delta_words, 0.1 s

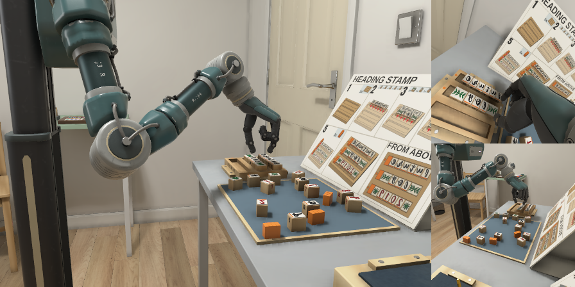R 119 185 848, -2 100 3, 99 1 14, 17, tips 15 25 124, 15 70 125, 6 43 74, -10 40 66, -22 38 59. Base. Camera 263, 0 20 98, 100 0 0

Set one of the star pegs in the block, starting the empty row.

R right 11 down 4 near 40 tipnear 1 cw 2 open 1t500500500i500499500m500500500r500500500l500500500 B500500500
